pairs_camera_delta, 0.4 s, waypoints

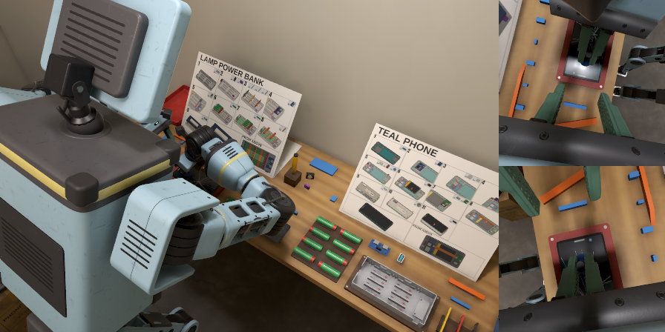R -211 11 1381, -34 41 85, 59 -61 53, 10. L -271 -54 1372, 36 78 51, -58 62 -53, 50. Base. Camera 1075, -1 -67 -75

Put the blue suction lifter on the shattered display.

R: position x=+0 y=+1 z=+1 rotation rx=-0.1 ry=+0.0 rz=+0.0 grip=+30 | L: position x=+0 y=+0 z=+0 | base forward=+0 left=+0 turn_left=+0.0
